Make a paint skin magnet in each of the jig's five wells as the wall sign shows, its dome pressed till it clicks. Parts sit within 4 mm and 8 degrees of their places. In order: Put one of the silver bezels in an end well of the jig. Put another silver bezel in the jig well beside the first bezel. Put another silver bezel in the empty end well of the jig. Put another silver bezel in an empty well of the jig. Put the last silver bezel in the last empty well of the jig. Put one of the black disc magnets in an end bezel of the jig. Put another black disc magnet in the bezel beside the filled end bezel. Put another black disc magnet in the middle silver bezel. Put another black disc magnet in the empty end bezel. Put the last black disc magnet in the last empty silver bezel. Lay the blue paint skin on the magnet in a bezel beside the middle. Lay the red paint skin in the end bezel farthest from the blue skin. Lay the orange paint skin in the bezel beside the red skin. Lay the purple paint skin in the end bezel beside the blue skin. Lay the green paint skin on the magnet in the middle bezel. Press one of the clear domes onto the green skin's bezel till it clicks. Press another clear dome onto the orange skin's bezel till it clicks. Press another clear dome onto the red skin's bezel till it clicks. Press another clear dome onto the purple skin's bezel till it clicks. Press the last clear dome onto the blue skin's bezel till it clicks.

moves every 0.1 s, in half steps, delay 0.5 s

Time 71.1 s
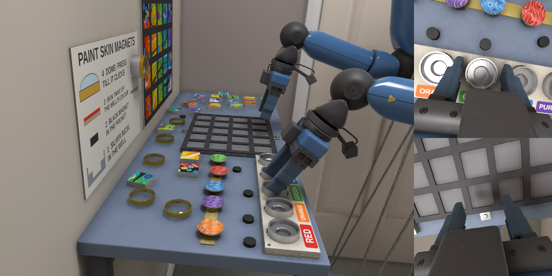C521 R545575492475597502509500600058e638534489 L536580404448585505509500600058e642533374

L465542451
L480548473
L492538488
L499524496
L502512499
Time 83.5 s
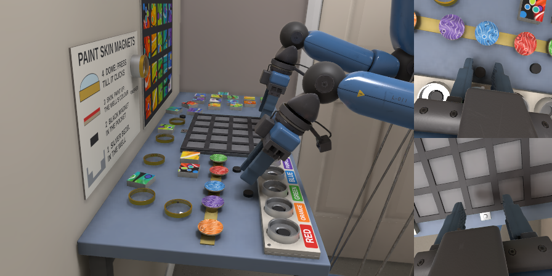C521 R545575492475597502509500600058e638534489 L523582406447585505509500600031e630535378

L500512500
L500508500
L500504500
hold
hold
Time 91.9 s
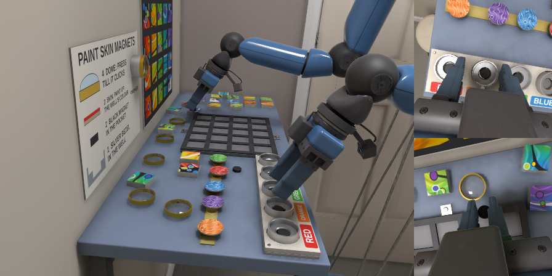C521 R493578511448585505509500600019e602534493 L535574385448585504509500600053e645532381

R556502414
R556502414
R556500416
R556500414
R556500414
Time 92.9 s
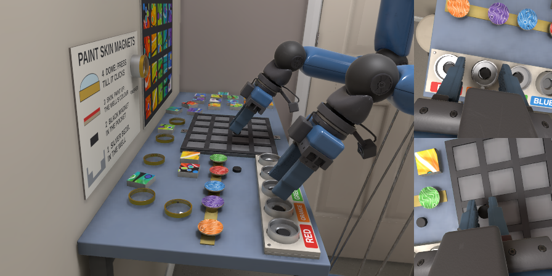C521 R525578464448585505509500600019e628535493 L535574385448585504509500600053e645532381

R525508462
R514508478
R505506490
hold
hold
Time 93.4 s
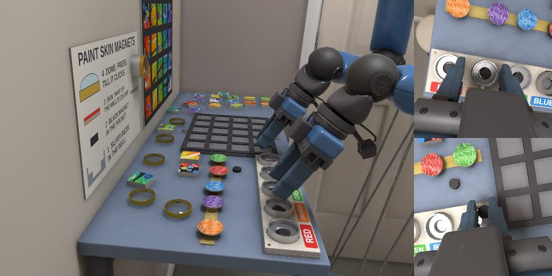C521 R538579443447585505509500600019e626535496 L535574385448585504509500600053e645532381

hold
R499506503
R499512503
R498516501
R498516501
R500512500
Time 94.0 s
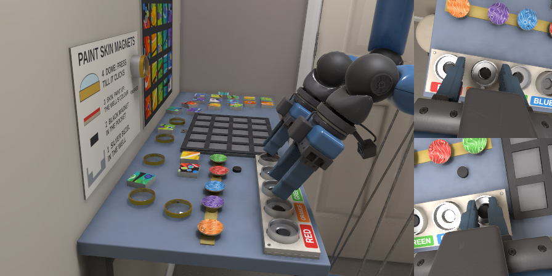C521 R540580440448585504508500600019e626535495 L535574385448585504509500600053e645532381

R502506499500500500510
R500502500500500500504
R500500500
hold
hold
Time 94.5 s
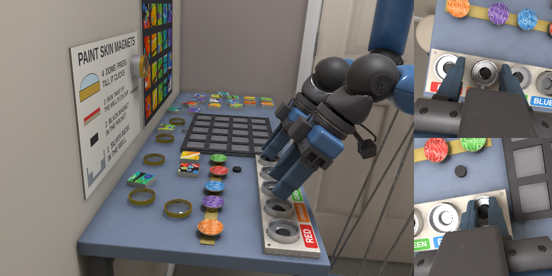C521 R540584440448585505509500600019e626535495 L535574385448585504509500600053e645532381

hold
hold
hold
hold
hold
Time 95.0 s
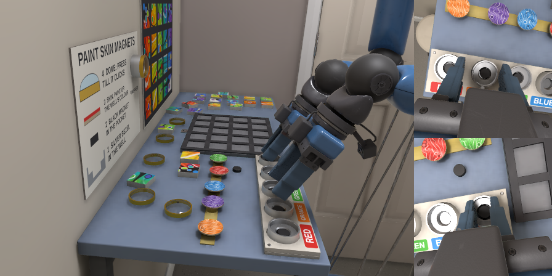C521 R540584440448585505509500600023e626535495 L535574385448585504509500600053e645532381

R500486500 L496498512500498500475
R499470504 L491496528500496500500
R493458530 L482496554500494500500
R487454557500500500530 L477498575500492500500
R482468580 L473498589500490500500
R482486597 L471500596500488500500
R480496604 L470500599500488500500
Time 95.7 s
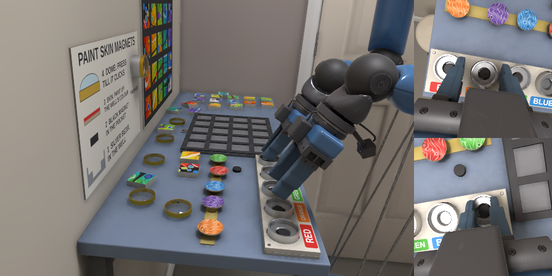C521 R540582440448585504508500600023e626535495 L534574387448585504508500600053e643533380

R477498602 L471500596502490499500
R479498600 L470508592502490499500
R480500597 L472520585500490500500
R482500586 L480534566500492500500
R486500570 L488544540502496499500
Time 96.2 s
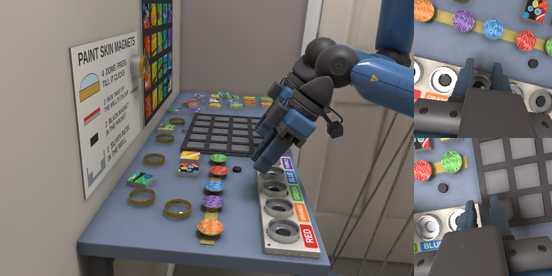C521 R536574460448585504508500600037e636534498 L527574410448585498498501600028e627535378

R491498547 L496538518
R494498527 L499524504
R497500511 L500512500501500502500
hold
hold
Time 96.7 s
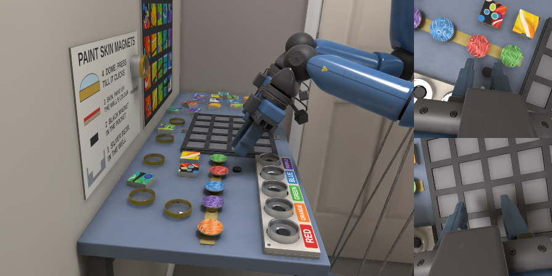C521 R530574486448585504508500600053e640533491 L520580432448585494489501599028e613535387

hold
L502506499500500500503
L504514499
L502518499
L500518500
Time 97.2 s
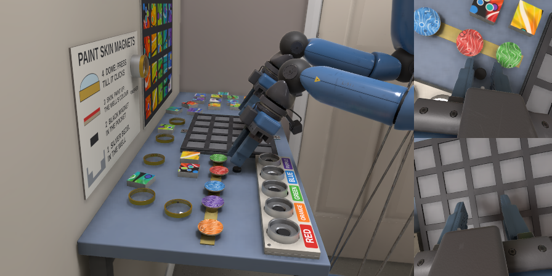C521 R529574491448585504508500600053e639533489 L519585433448585494489500599028e613535388

L500512500
L500506500
hold
L502502499
L502500499500500500483
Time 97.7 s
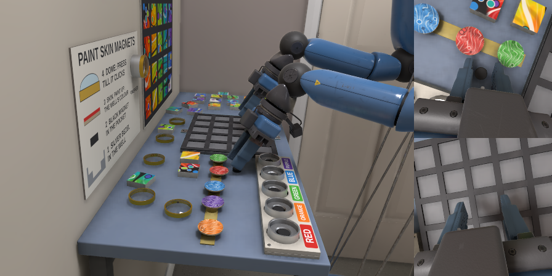C521 R529574491448585504508500600053e639533489 L520588433448585494488500599031e613535388

L500500500
hold
hold
hold
hold
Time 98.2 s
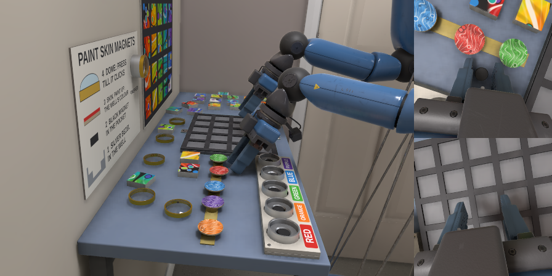C521 R529574491448585504508500600053e639533489 L520589433448585494489500599031e613535388

L500498500
L502488499500500500493
L504474499500500500504
L514458491500502500500
L530448482500506500500
L551460470500508500500
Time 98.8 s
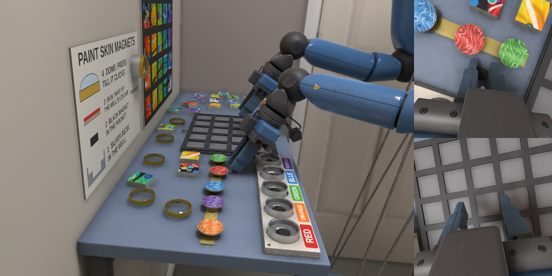C521 R529574491448585504508500600053e639533489 L520589433448585494489500599019e613535388

L567482461500508500500
L562496465500508500500
L549502471500508500500
L532508481
L516510491499502498500
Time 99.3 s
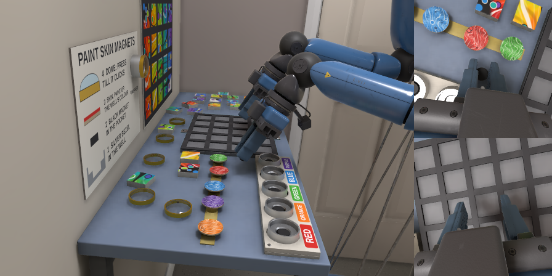C521 R529574491448585504508500600053e639533489 L526579429448585496492500600019e620535382

L506506498
hold
hold
hold
L500506500
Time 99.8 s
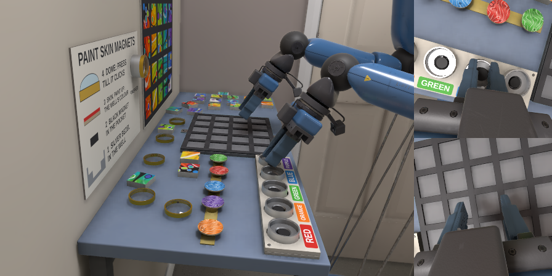C521 R529574491448585504508500600053e639533489 L538580422448585499498500600019e631535373

L500514500501502502500
L500516500
L500516500
L500512500
L500506500500500500510
L502504499500500500504
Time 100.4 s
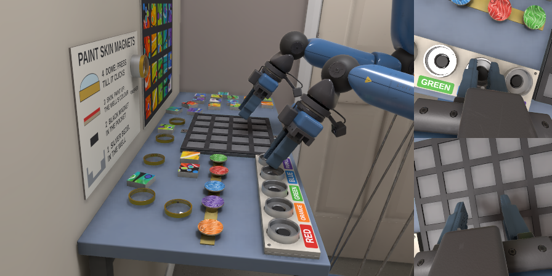C521 R529574491448585504508500600053e639533489 L538581422448585499498500600019e632534373

hold
L500500500
hold
hold
hold
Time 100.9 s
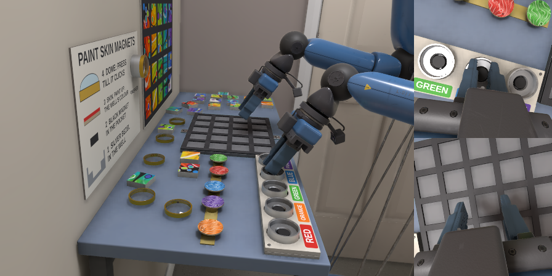C521 R529574491448585504508500600053e639533489 L538584422447585500499500600019e632534373

hold
L500484500
L496472499499500496530
L473478488499502484500
L447488473499504471500
L432494468499506466500
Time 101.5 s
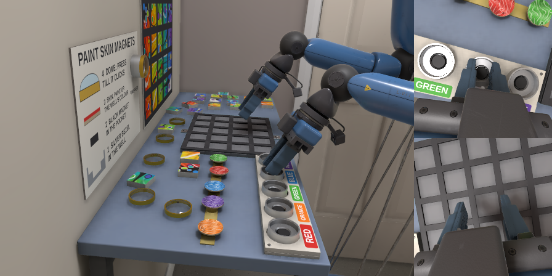C521 R529574491448585504508500600053e639533489 L538585422447585500499500600023e632534373

L430498467499506465500
L430500467498506463500
L432502466499506465500
L437508468497506467500
L444512472497506472500
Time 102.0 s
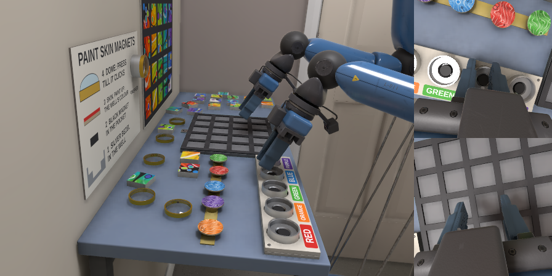C521 R529574491448585504508500600053e639533489 L531580419461592500501500600025e621535382

L465514482498504482500
L484516491499502492500
L497510497
R502498499 L500502500
hold
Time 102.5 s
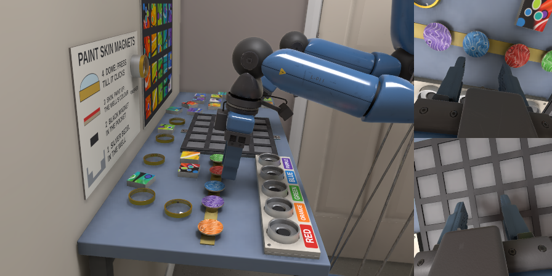C521 R529574491448585505509500600053e639533489 L512582410493600500508500600053e590530389

hold
L498506501
L498514501
L498516501
L500514500
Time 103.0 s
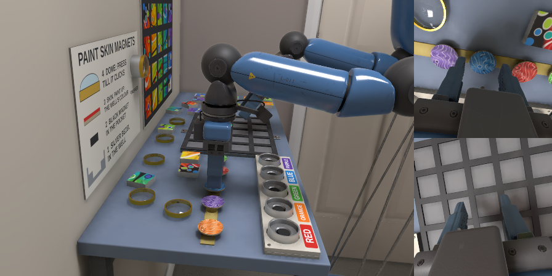C521 R529574491448585504508500600053e639533489 L508584408500600500509500600053e586528389

L500510500
L500508500
hold
hold
L500498500500498500487
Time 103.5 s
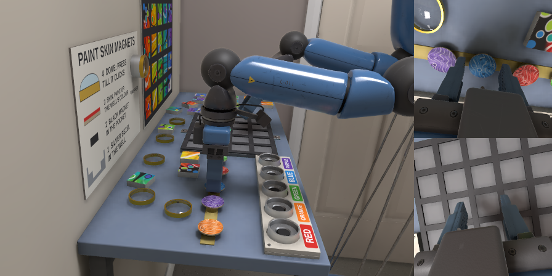C521 R529574491448585504508500600053e639533489 L508587408499600500509500600053e586528390

hold
hold
hold
hold
hold
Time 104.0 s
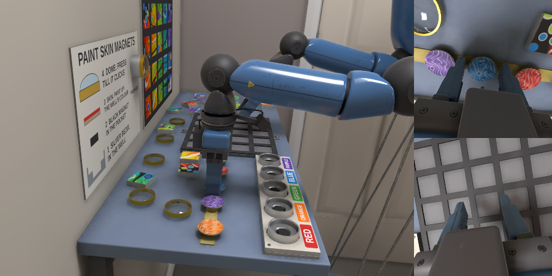C521 R529574491448585504508500600053e639533489 L508589408499600500509500600053e586528390

L502498499
L504486501
L510472505
L538468519
L568470534
L586482543
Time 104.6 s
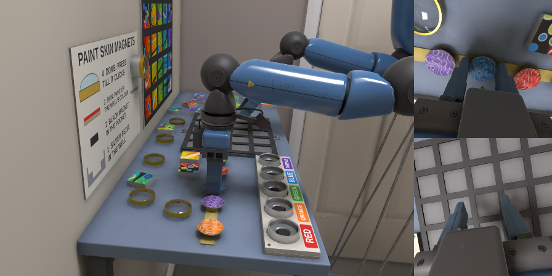C521 R529574491448585504508500600053e639533489 L508588408499600500508500600042e586528390

L591494545
L584502542
L568504534
L546504525
L528504514
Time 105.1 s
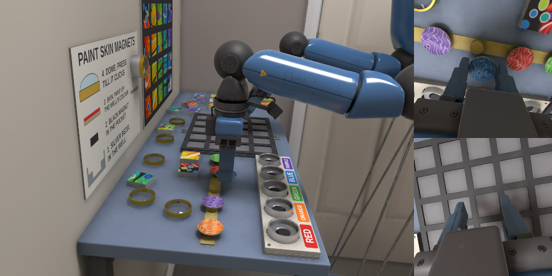C521 R529574491448585504508500600053e639533489 L518581413499600500508500600042e597532389

L513502506
hold
L500500500
hold
hold
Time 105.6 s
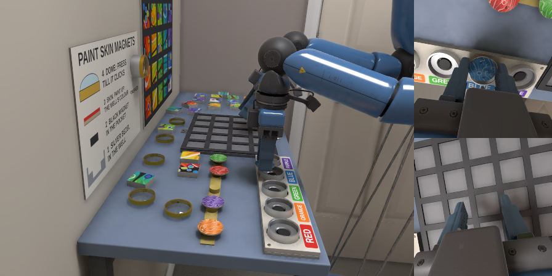C521 R529574491448585504508500600053e639533489 L537582422499600500508500600042e609534388

L506502500
L512504498
L512508498
L508512499499502498500
L504512501
L502508499500500500507
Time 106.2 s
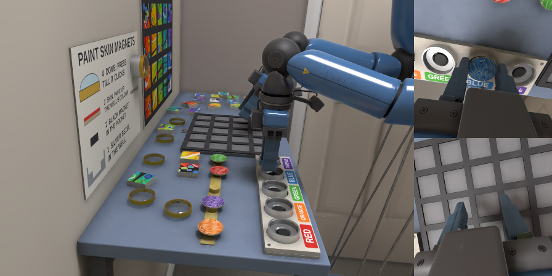C521 R529574491448585504508500600053e639533489 L538582423500600500508500600042e609534387

hold
L500500500
hold
hold
hold
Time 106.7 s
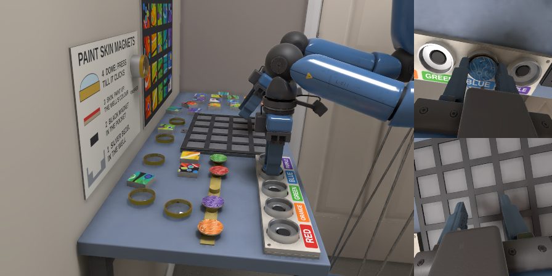C521 R529574491448585504508500600053e639533489 L540585423500600500509500600042e611535387

L500486500
L494474500500500500504
L463478504
L429488509
L406494510
L403500511
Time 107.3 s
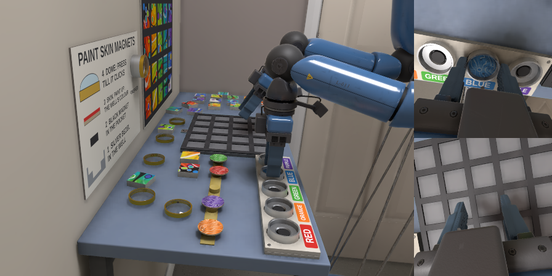C521 R529574491448585504508500600053e639533489 L540585423500600500509500600049e611535387

L415508510
L433512508
L461514504
L484514501
L494510500
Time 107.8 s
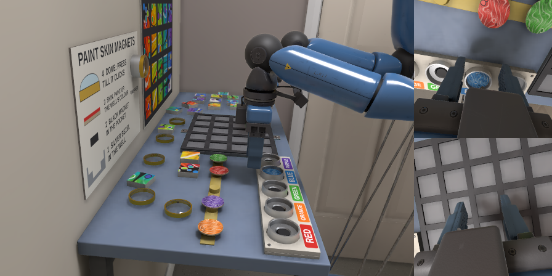C521 R529574491448585505509500600053e639533489 L524581424500600500509500600053e594530393

hold
hold
L500506500
L500514500
L500516500
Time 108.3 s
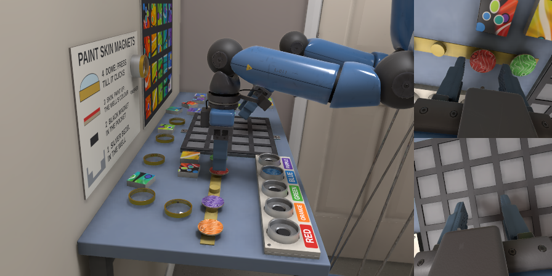C521 R529574491448585504508500600053e639533489 L511584426500600500509500600053e585527396

L503514501
L501510502
L500506500
L500502500
hold
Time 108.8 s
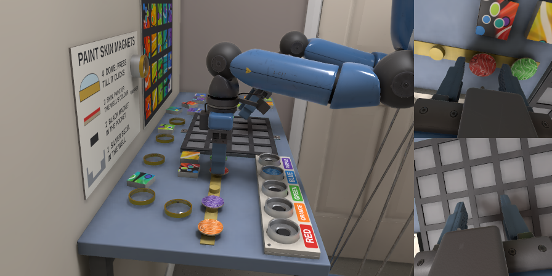C521 R529574491448585504508500600053e639533489 L511587426500600500509500600053e585527396

L502500499500500500487
hold
hold
hold
hold
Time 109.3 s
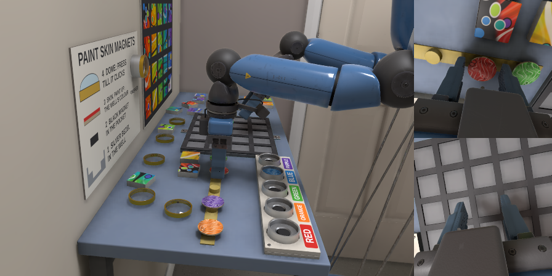C521 R529574491448585504508500600053e639533489 L511589426500600500509500600053e585527396

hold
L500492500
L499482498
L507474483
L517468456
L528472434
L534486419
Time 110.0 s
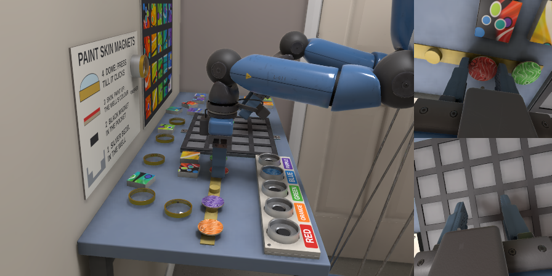C521 R529574491448585504508500600053e639533489 L511589426500600500509500600042e585527396

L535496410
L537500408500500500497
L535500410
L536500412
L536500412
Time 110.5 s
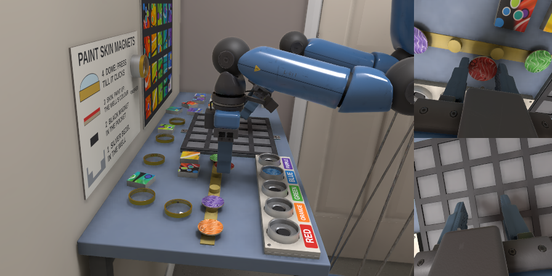C521 R529574491448585504508500600053e639533489 L515582415500600500509500600042e593531390

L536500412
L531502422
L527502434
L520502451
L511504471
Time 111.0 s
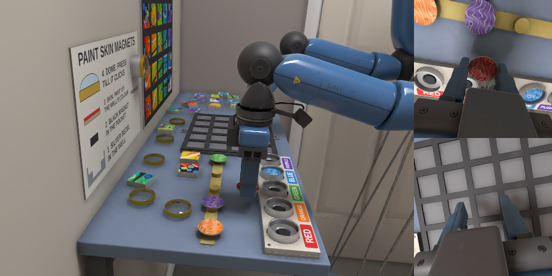C521 R529574491448585504508500600053e639533489 L525581390500600501509499600042e606534382

L506504485
hold
hold
hold
L508500499
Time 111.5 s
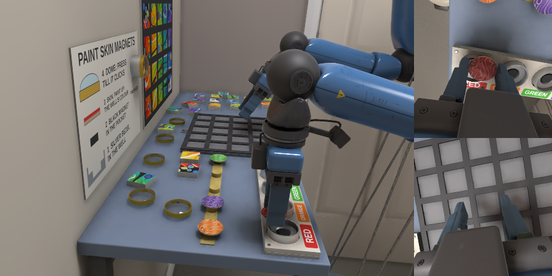C521 R529574491448585504508500600053e639533489 L533582372500600501509499600042e612535380

L514502497
L514506497
L509512497
L506512498
L502508499500500500507
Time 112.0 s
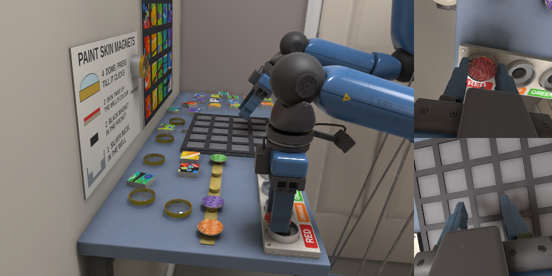C521 R529574491448585504508500600053e639533489 L534582371500600500509500600042e613535380

hold
hold
hold
hold
hold
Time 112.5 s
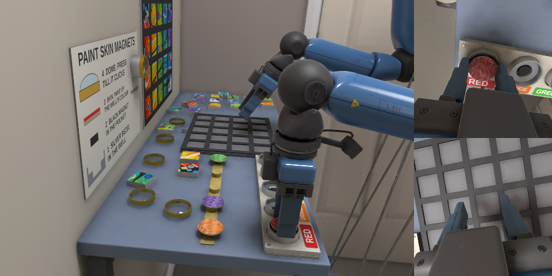C521 R529574491448585504508500600053e639533489 L536585370500600500509500600042e615535381

L500486500
L494474502500500500504
L461478504
L426488506
L403494507
L399500508
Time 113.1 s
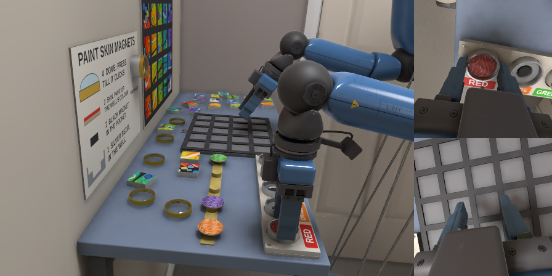C521 R529574491448585504508500600053e639533489 L536584370500600500509500600049e615535381

L412506508
L430512506
L457516504
L482516502
hold
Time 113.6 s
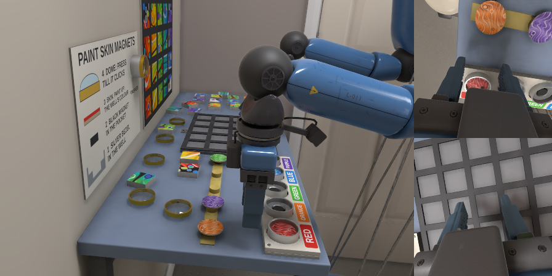C521 R529574491448585505509500600053e639533489 L516581372500600500509500600053e596532379

L498502501
hold
hold
L501506497
L501512497
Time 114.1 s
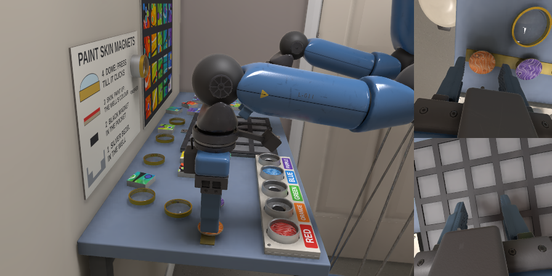C521 R529574491448585504508500600053e639533489 L506584373500600500509500600053e586528379

L500516500
L500514500
L500510500
L500506500
L500502500
hold
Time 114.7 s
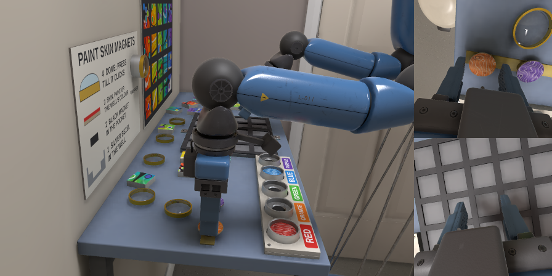C521 R529574491448585504508500600053e639533489 L506587373500600500509500600053e586528379

L500500500500500500487
hold
hold
hold
L502496499
L503484501
